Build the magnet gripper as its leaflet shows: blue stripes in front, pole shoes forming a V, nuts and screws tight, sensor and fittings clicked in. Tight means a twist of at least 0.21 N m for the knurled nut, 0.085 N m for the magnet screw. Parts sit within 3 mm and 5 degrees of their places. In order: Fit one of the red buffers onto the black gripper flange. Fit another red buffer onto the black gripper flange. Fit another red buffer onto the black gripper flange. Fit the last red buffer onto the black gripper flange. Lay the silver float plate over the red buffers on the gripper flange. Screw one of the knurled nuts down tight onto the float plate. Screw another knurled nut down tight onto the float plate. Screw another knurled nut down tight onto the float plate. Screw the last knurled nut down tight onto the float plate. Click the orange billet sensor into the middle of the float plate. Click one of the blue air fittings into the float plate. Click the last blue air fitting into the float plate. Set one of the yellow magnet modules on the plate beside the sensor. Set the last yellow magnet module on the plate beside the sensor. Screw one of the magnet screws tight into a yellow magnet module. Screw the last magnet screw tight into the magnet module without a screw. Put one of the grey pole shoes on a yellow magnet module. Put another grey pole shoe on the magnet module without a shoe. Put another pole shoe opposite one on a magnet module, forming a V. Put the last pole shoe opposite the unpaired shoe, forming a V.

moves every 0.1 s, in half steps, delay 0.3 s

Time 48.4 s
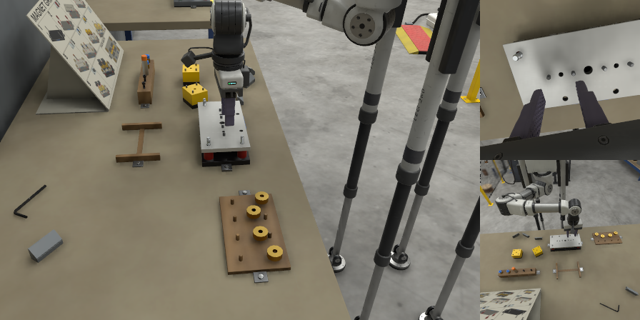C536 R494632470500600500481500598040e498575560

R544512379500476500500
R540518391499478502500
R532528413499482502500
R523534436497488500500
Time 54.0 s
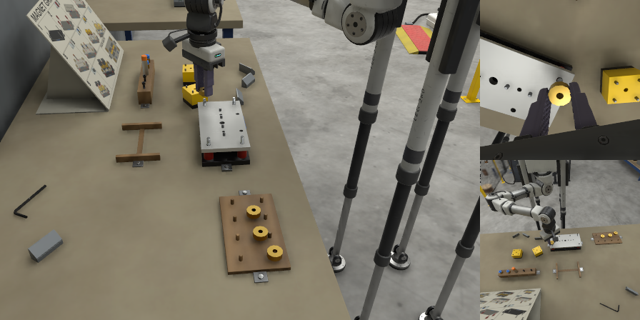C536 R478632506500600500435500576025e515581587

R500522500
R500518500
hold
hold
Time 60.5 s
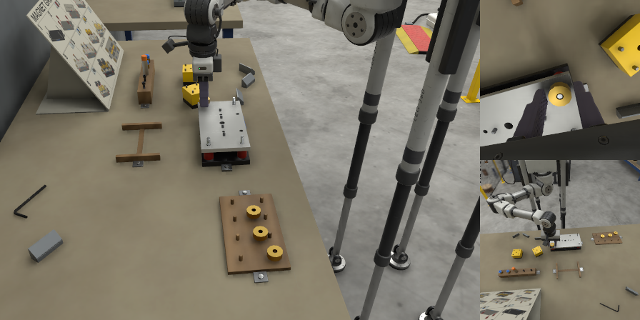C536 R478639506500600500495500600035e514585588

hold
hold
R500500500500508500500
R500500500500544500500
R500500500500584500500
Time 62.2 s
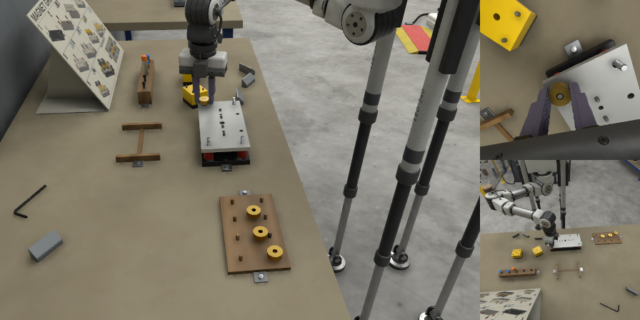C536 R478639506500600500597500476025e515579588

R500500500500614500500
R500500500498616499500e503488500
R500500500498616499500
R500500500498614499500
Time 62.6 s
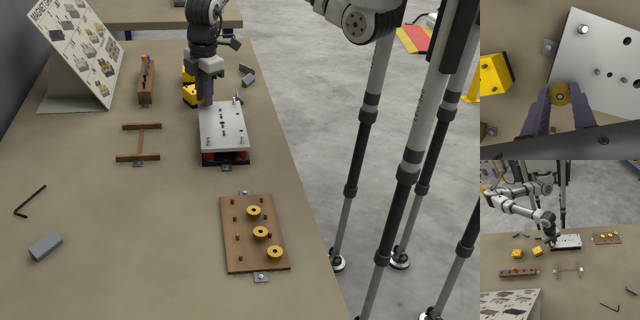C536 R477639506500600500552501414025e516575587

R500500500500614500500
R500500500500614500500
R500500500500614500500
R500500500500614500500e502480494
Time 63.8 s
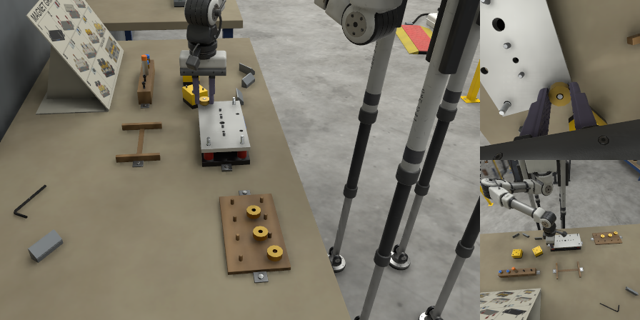C536 R477639506500600501400500498025e517563584

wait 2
R500500500500456500500
R500500500500412500500
R500502500500388500500
R500500500500388500500
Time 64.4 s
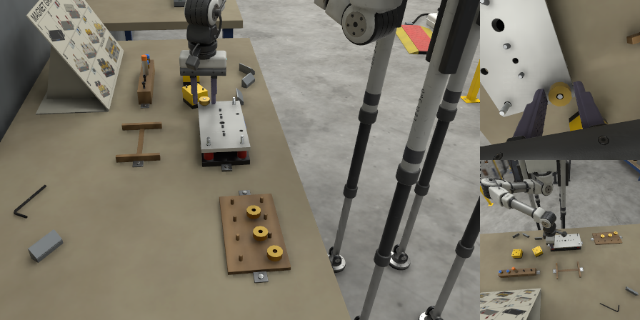C536 R478639506500600501400500498035e517563584

R500500500500386500500e495532506
R500500500500386500500
R500502500500386500500
R500500500500388500500
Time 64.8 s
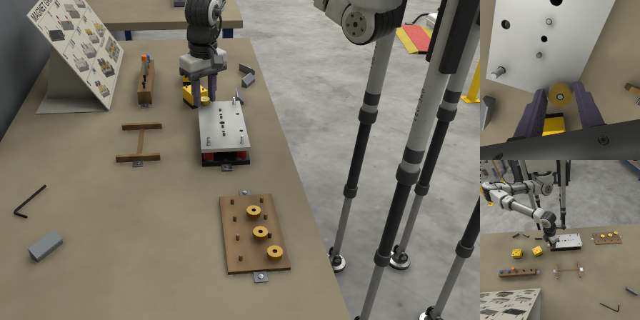C536 R478639506500600500429500430035e516567586

R500500500500386500500
R500500500500386500500
R500500500500386500500
R498500499500388500500
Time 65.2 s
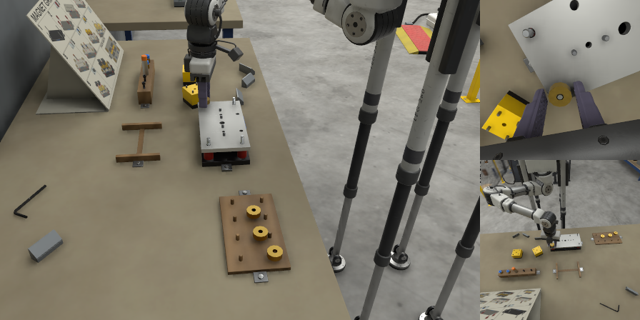C536 R478639506500600500499500400035e516572587

R500500500500388500500
R500500500500386500500
R500500500500386500500
R500500500500386500500
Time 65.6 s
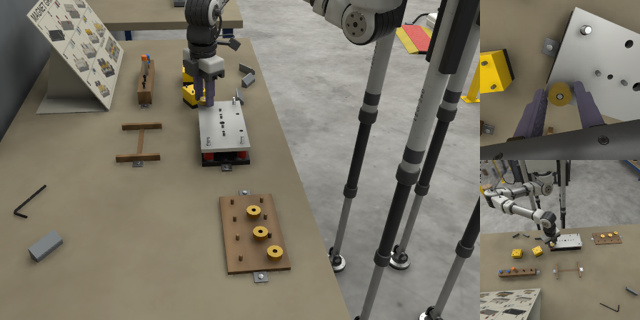C536 R477639506500600501570500429035e515576587

R500500500500388500500e497520500
R500500500500388500500
R500500500500386500500
R500500500500386500500
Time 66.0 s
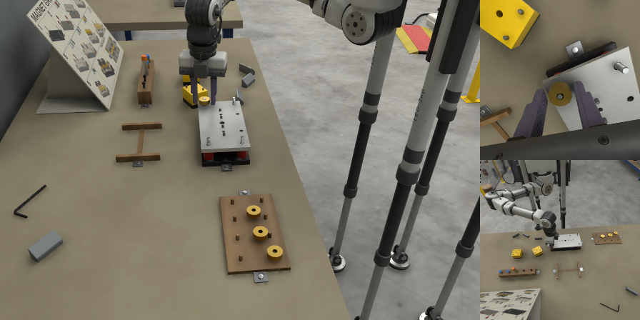C536 R477639506500600501600500500035e515579587

R500500500500386500500
R500500500500388500500
R500500500500388500500
R500500500500394500500
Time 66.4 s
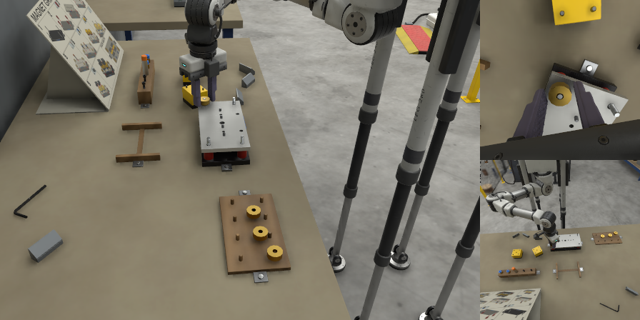C536 R478639506500600500571500571035e515582588

R500500500500430500500
R500500500500470500500
hold
R500500500500500500465
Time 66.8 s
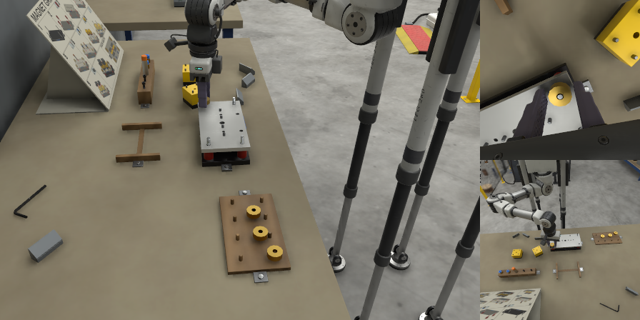C536 R477639506500600500512500599035e515584588

hold
hold
hold
hold
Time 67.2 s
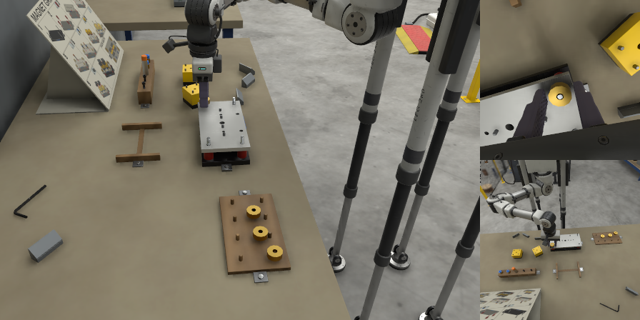C536 R477639506500600500498500600035e514584588

hold
R500500500500508500500
R500500500500544500500e500500500
R500500500500584500500
R500500500500608500500
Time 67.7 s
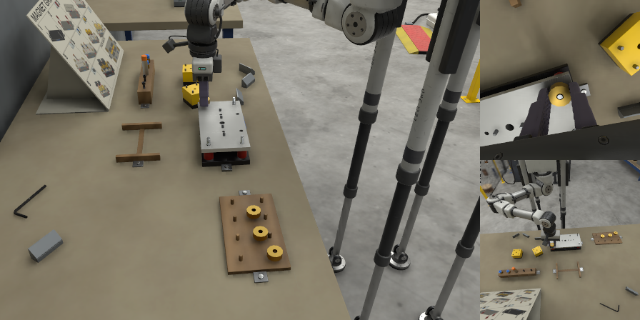C536 R477639506500600500499500600025e514584588

R500500500500612500500
R500500500500612500500
R500500500498614499500e502496501
R500500500498614499500
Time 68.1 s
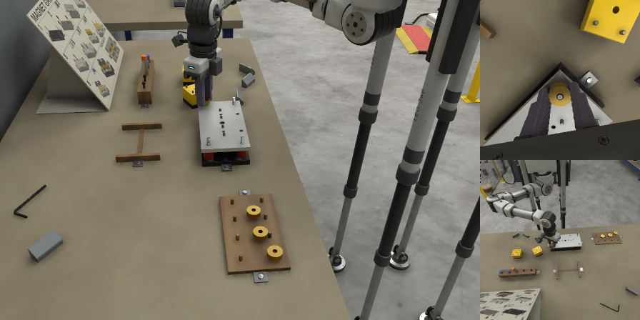C536 R477639506500600500545500590025e515583588

R500500500498614499500
R500500500500612500500
R500500500500612500500
R500500500500614500500
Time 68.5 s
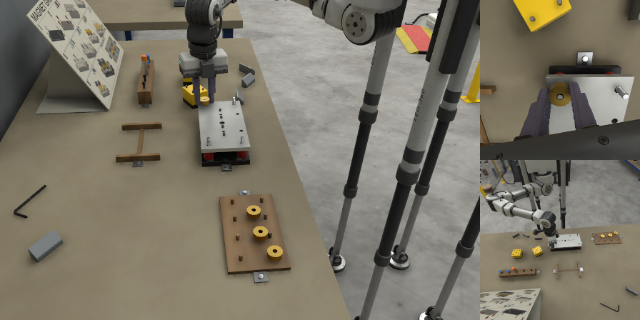C536 R477639506500600500597500523025e515582588

R500500500500614500500
R500500500498614499500
R500502500498614499500e501490498
R500502500500614500500
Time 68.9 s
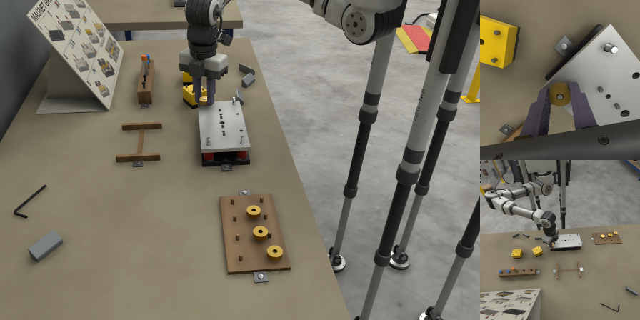C536 R478639506500600500585501447025e515578587

R498502499500612500500
R498502499498612499500
R500502500498614499500
R500502500500614500500
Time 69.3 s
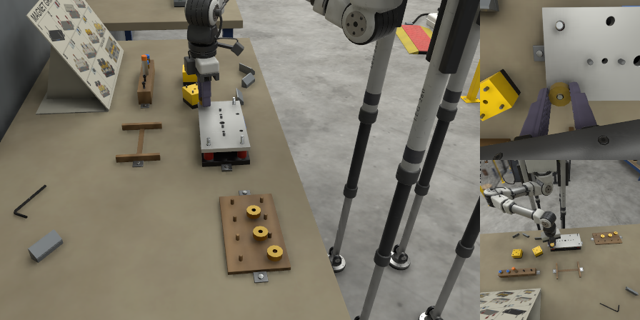C536 R478639506500600500523501403025e515575587

R500502500500614500500e503484497
R500502500500612500500
R500502500500612500500
R500502500500614500500
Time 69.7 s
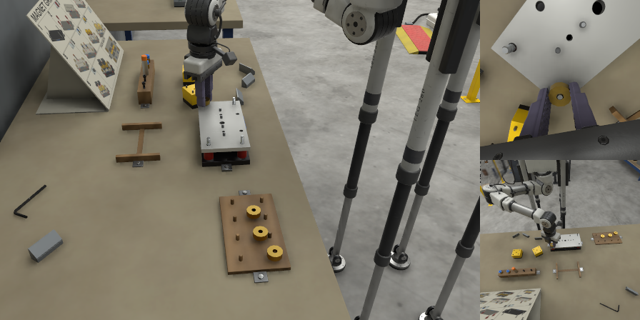C536 R478639506500600500447500415025e516570586

R500502500500606500510
R500502500500570500500
hold
R500500500500506500500
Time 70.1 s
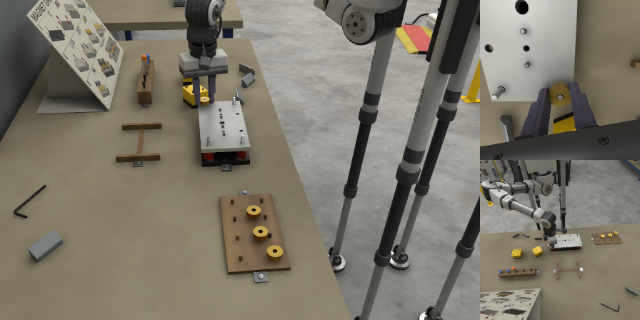C536 R478639506500600500403500477025e517566585

hold
hold
hold
R500500500500456500500
R500500500500412500500
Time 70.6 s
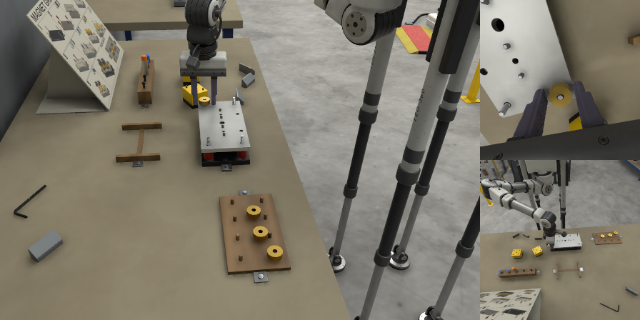C536 R478640506500600500400500498035e517564585

R500500500500388500500e495532509
R499500502500386500500
R500500500500386500500
R500500500500386500500
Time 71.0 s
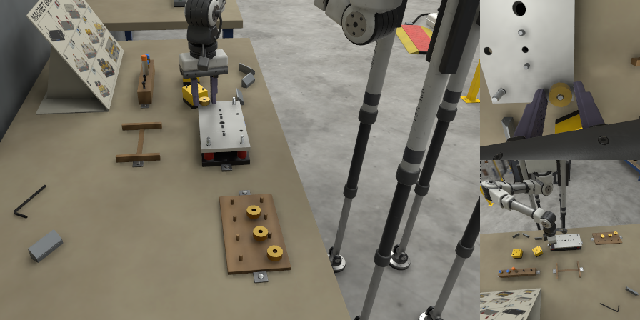C536 R478640506500600500408500461035e517565585

R500500497500388500500
R500500500500388500500
R500500500500386500500
R499500502500386500500
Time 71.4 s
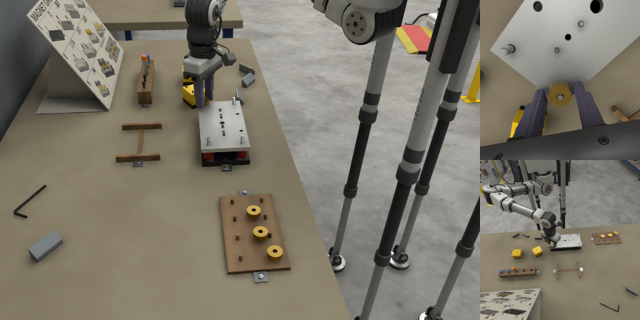C536 R478639506500600500462500407035e516571586

R500500500500386500500
R500500500500388500500
R500500500500388500500e497524503
R500500500500386500500
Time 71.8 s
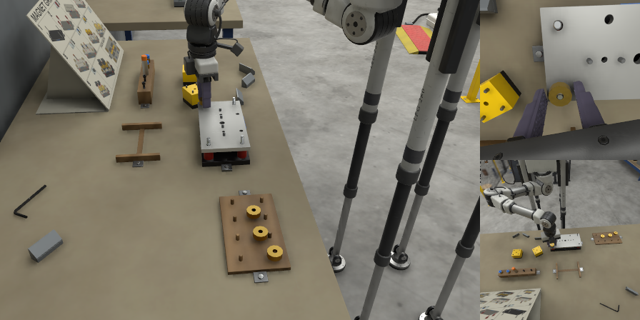C536 R477639506500600501539500408035e515574587

R500502500500386500500
R500500500500386500500
R500500500498388499500
R500500500500388500500
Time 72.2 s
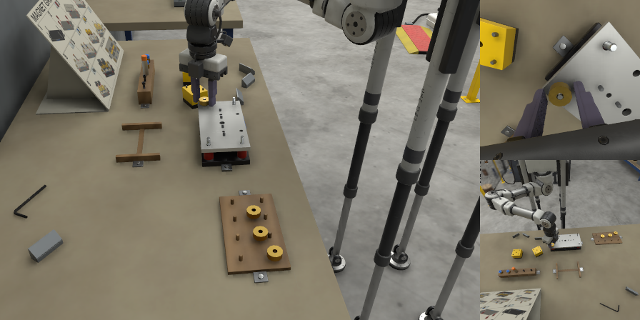C536 R477639506500600501593500462035e515579587

R500500500500386500500
R500500500500386500500
R500500500500386500500
R500500500500388500500
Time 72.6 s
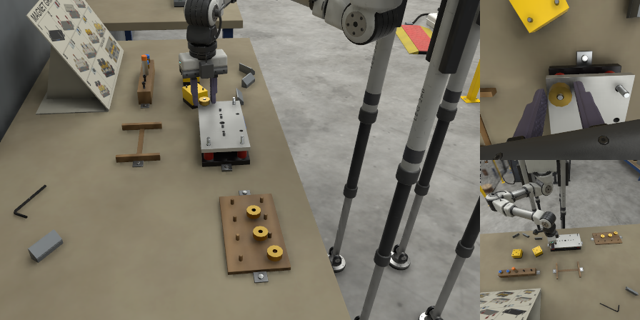C536 R477640506500600500592500538035e515581588

R500500500500386500500
R500500500500394500500e497520497
R500500500500430500500
hold
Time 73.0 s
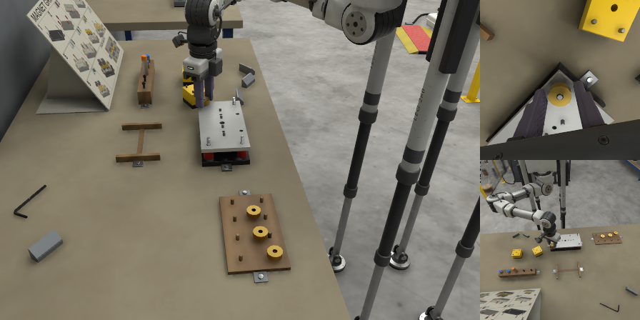C536 R477639506500600500538500592035e514583588

hold
R500500500500500500465
hold
hold
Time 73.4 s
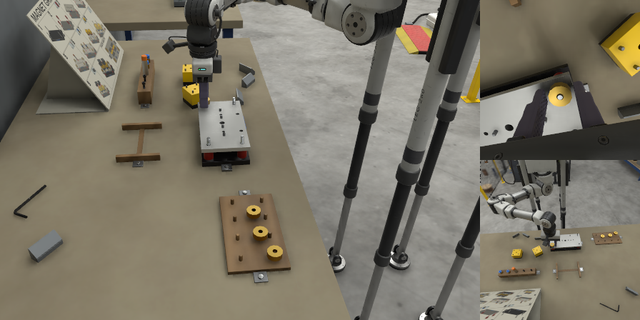C536 R477639506500600500498500600035e514586588

hold
hold
hold
R500500500500508500500
R500500500500546500500
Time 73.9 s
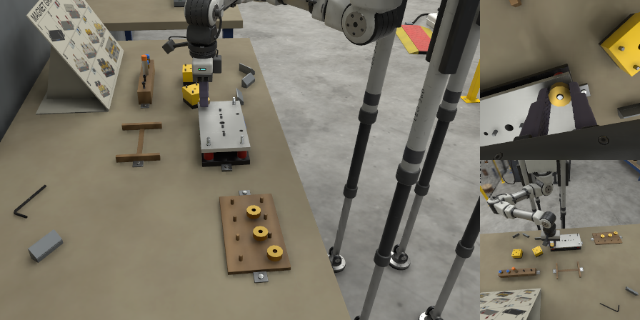C536 R477639506500600500498500600025e514586588

R500500500500588500500
R500500500500612500500
R500500500500616500500
R500500500500618500500
R500500500500618500500
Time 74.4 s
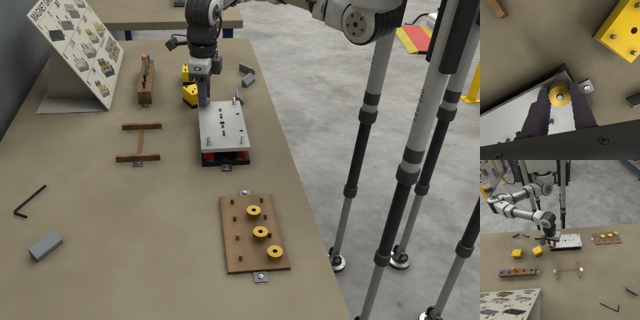C536 R477639506500600500527500596025e514585588

R500500500500618500500
R500500500500618500500
R500500500500618500500e500490497
R500500500500618500500
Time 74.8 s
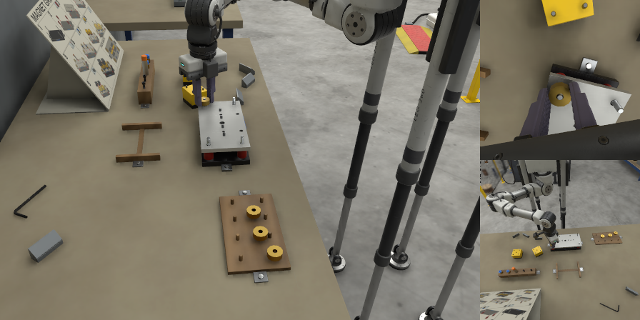C536 R477640506500600500588500547025e515582588

R500500500500618500500
R500500500500618500500
R500500500500618500500
R500500500500618500500
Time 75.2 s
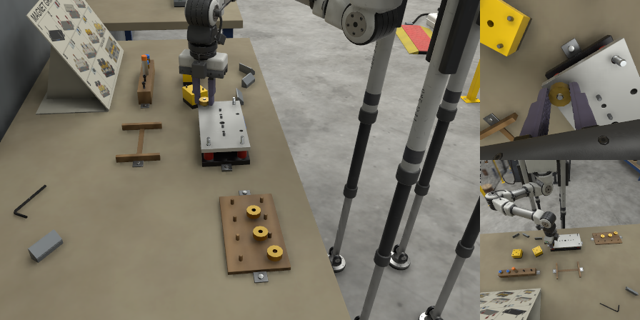C536 R478640506500600500595500467025e515579587

R500500500500618500500
R500500500500618500500e501488498
R500500500500618500500
R500500500500618500500
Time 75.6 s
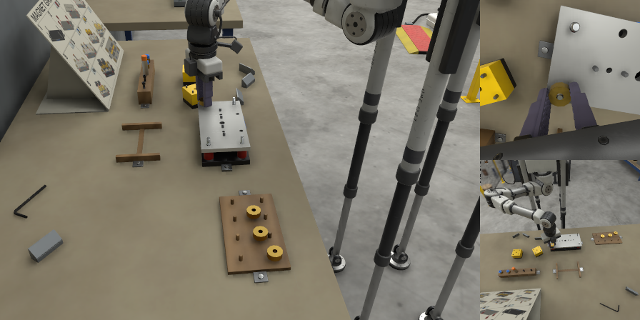C536 R478640506500600501541501409025e515575587

R500502500500618500500
R500502500500618500500
R500502500500618500500
R500502500500610500500
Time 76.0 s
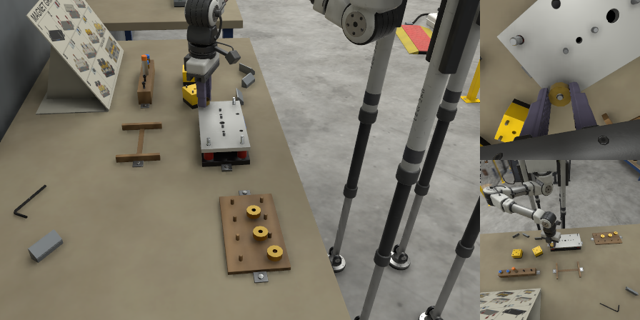C536 R478640506500600501462501408025e516572586

R500502500500572500500
R500502500500532500500
hold
hold
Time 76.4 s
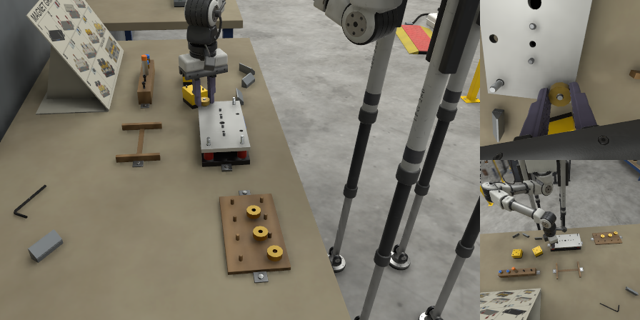C536 R478640506500600500407500462025e516567585

R499500502500502500511
hold
hold
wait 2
R500500500
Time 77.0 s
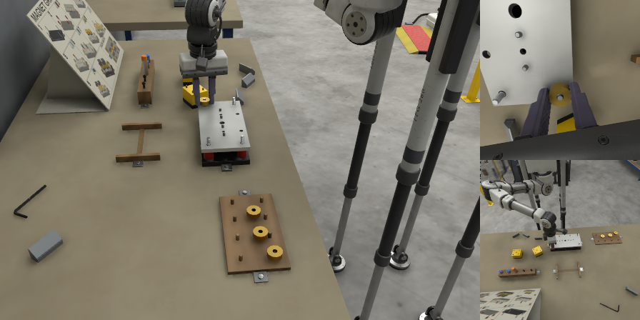C536 R478640506500600500403500475025e517566585

hold
hold
R501486498500500500504
R502472494500498500500
R507466475500490500500e492492488
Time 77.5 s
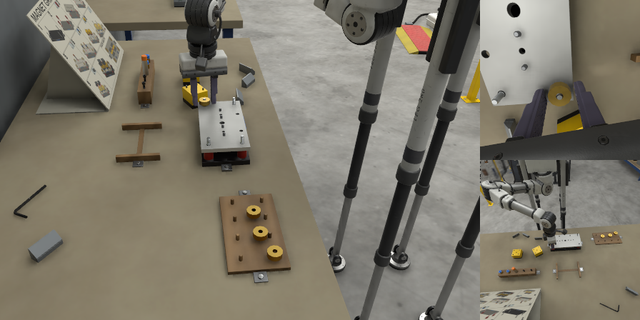C536 R477640506500600501403500475036e517566585

R515474453500476500500
R523484431500450500500
R526492420500424500500
R526496413500408500500
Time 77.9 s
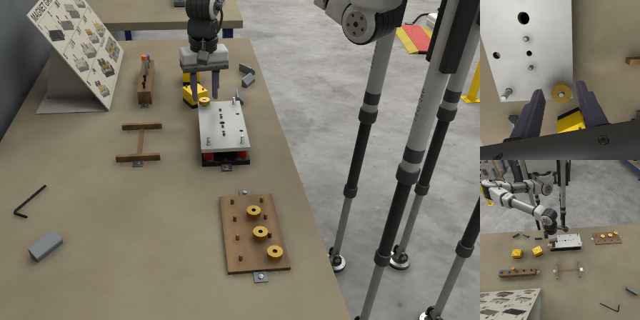C536 R478635504500600500404500473040e516564584

R528498412500402500500
R528500412500402500500
R529500413498402499500
R528500415498400499500e460524429
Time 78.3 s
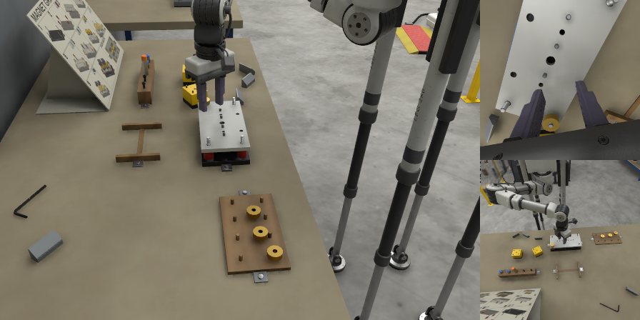C536 R483633489500600501426500433040e508565575

R528500415500400500500e462526423
R528500412499400502500
R528500412499400502500
R528500412500400500500
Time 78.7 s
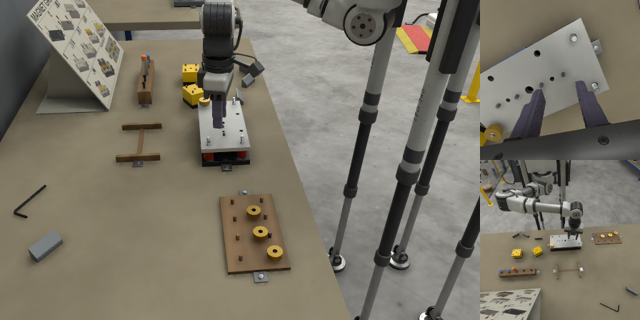C536 R489633469500600500494500400040e499569560

R528500415500402500500
R528500415500402500500
R526500413497400500500
R528502412498400499500
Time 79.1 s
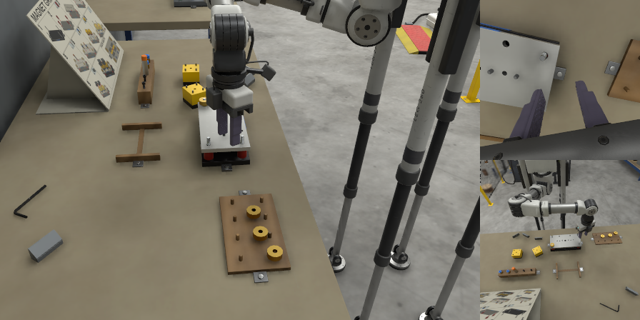C536 R494633454500600501553501415040e493573543

R528504412500400500500
R529508413499400502500
R528512415497404500500
R524522422498418499500
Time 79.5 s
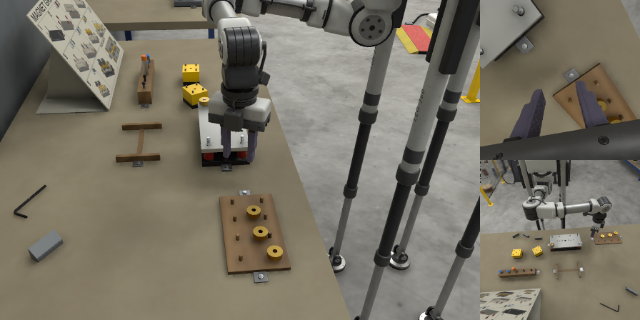C536 R500633434500600501597500476040e491576526

R523532431500436500500
R515536453499462502500
R507532475499484502500
R501518493
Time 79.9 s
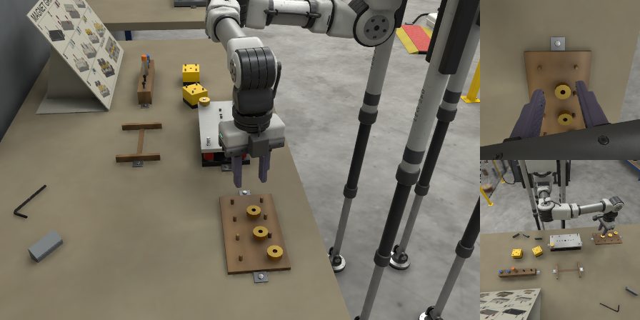C536 R504636419500600501595499532040e492579508

R501508498
hold
hold
hold
